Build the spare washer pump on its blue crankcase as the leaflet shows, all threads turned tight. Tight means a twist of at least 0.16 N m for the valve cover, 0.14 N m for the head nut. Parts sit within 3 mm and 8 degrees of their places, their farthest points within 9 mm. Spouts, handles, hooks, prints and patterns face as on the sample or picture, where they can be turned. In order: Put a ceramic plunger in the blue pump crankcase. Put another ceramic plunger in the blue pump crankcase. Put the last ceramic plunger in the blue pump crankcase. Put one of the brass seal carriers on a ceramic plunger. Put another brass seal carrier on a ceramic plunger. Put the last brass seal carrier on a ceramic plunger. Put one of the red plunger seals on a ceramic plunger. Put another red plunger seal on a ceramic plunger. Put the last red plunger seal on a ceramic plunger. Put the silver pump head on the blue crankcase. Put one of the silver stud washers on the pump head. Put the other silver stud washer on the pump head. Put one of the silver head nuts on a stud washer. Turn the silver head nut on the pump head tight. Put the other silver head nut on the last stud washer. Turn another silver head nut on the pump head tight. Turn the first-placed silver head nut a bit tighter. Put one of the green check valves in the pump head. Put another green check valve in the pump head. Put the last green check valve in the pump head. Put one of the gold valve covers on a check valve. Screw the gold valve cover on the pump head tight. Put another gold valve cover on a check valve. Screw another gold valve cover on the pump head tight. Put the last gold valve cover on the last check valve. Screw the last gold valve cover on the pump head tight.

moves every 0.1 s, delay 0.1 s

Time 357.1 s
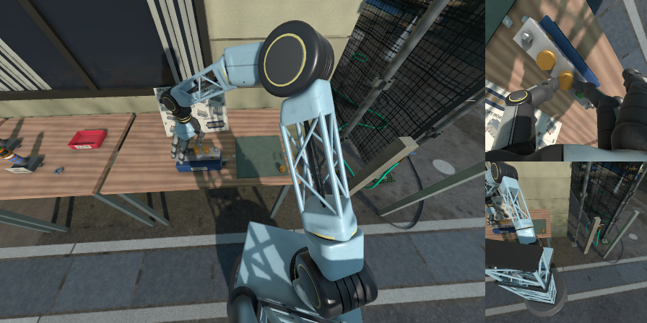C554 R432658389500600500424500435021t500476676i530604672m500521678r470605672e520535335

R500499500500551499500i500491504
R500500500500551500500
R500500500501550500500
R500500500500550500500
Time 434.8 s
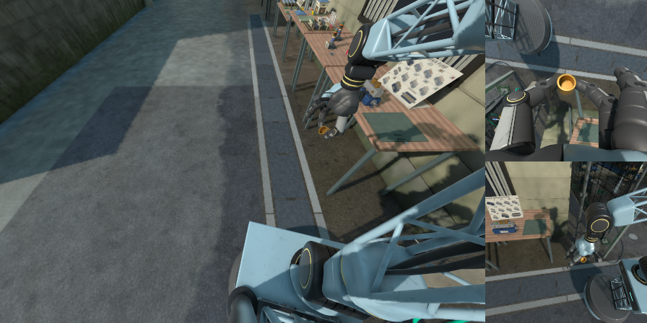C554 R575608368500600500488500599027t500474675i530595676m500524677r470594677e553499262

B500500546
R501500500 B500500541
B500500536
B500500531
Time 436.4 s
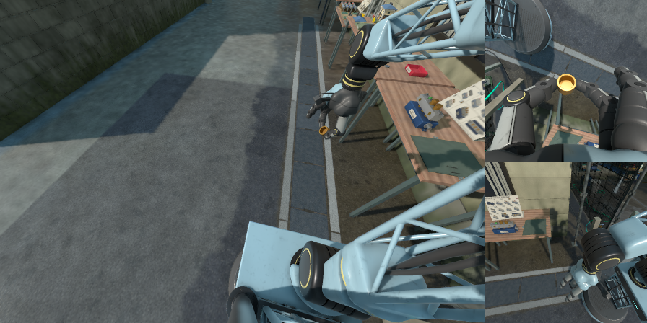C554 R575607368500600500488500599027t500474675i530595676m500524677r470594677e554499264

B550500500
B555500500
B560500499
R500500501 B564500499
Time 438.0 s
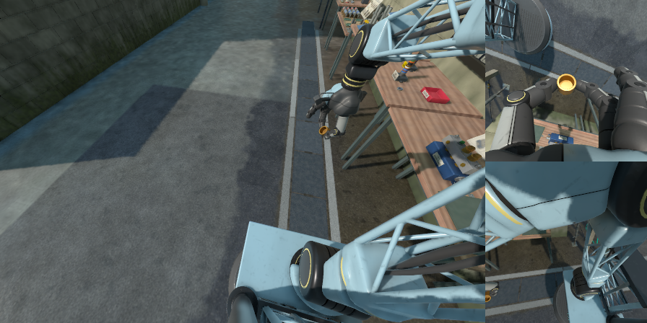C554 R575608368500600500488500599027t500474675i530595676m500524677r470594677e554499262

B570500500
B566500500
B562500500
B557500500
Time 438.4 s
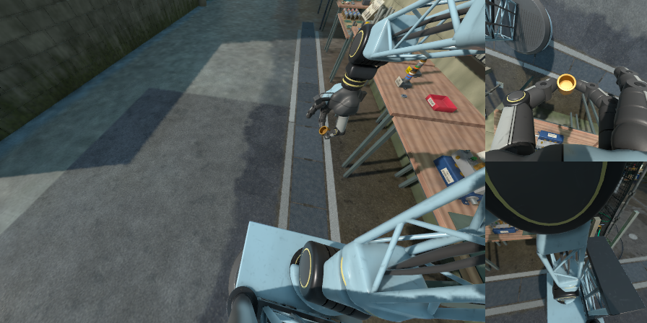C554 R575608368500600500488500599027t500474675i530595676m500524677r470594677e554499265

B552500500
B547500499
B541500500
B535500500
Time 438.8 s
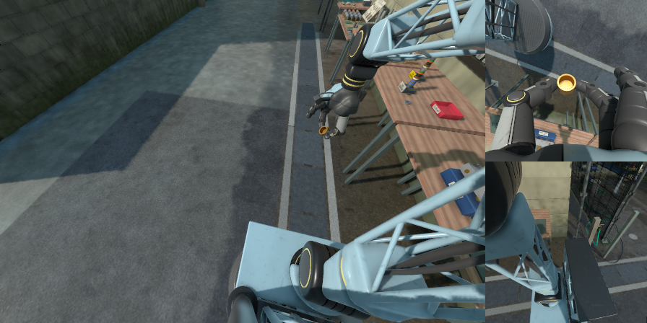C554 R575608368500600500488500599027t500474675i530595676m500524677r470594677e554499262

B528500500
B522500500
B515500500
B509500500
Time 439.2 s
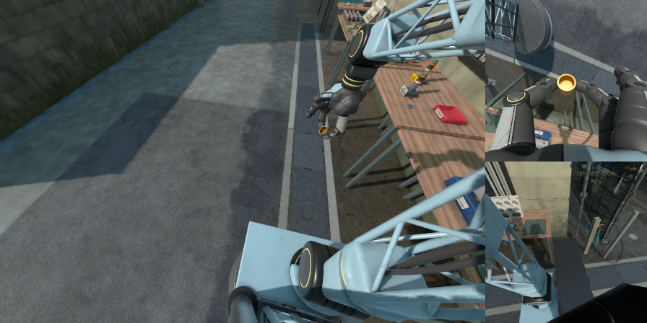C554 R575608368500600500488500599027t500474675i530595676m500524677r470594677e554499263

B504500498
B503500493
B506500485
B511499476
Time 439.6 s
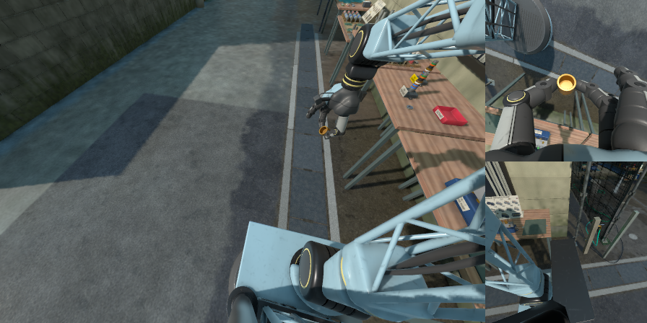C554 R575608368500600500488500599027t500474675i530595676m500524677r470594677e554499263

R501500501 B516499467
B520499460
R501500500 B524499453
R501500500 B527498446
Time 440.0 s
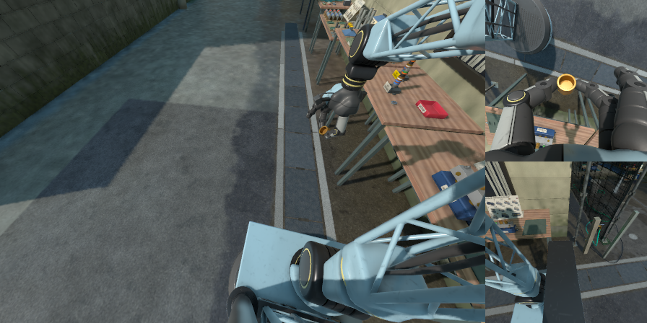C554 R575608368500600500488500599027t500474675i530595676m500524677r470594677e555499264

B530498439
B532498435
R501499500 B535498431
B537497425
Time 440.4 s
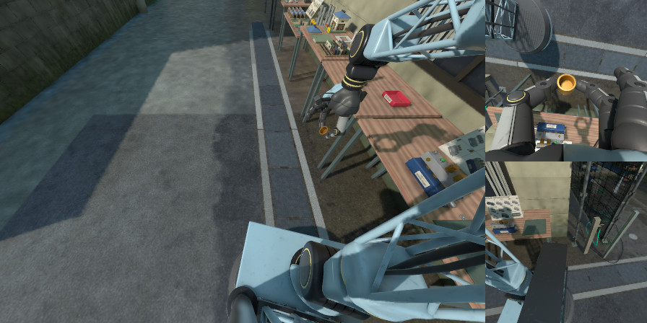C554 R575608368500600500488500599027t500474675i530595676m500524677r470594677e555499264

R501500500500501500500 B539497421
R501500499 B540497419
B541497418
B541496416
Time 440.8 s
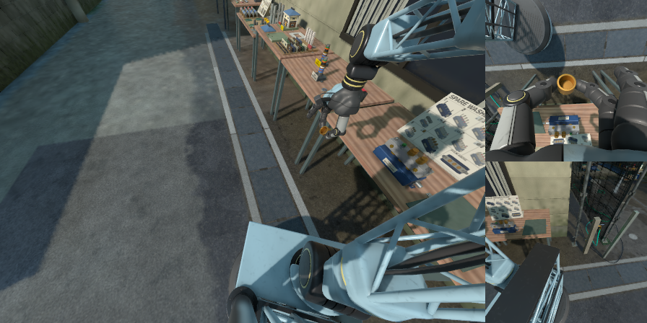C554 R576608368500600500489500599027t500474675i530595676m500524677r470594677e555499264

B541496416
B541496418
B540497421
B539497423
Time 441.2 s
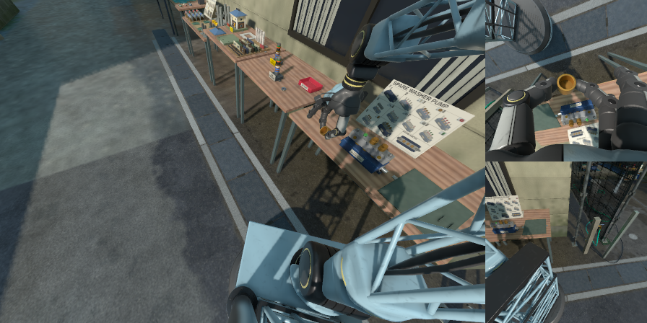C554 R576608368500600500489500599027t500474675i530595676m500524677r470594677e555499264

B537497426
B535497429
B532497435
B529498441
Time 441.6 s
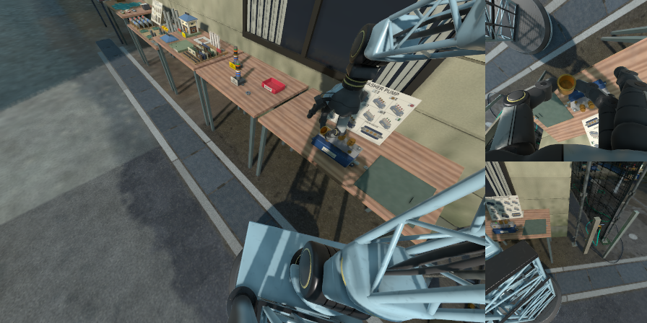C554 R576608368500600500489500599027t500474675i530595676m500524677r470594677e555499263

B526498449
R499499500 B522498455
B519498461
B515499469
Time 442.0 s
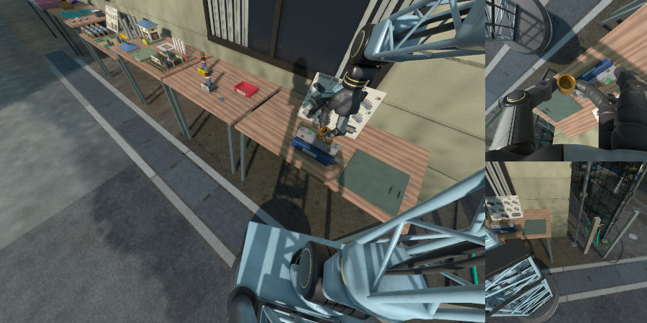C555 R575608368500600500489500599027t500474675i530595676m500524677r470594677e554499263

B511499477
R499500500 B507499485
R498500499500499499500
R499500500
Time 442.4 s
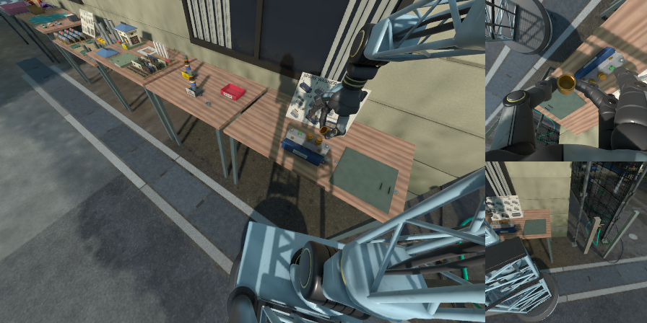C554 R575608368500600500489500599027t500474675i530595676m500524677r470594677e554499262

hold
hold
hold
hold
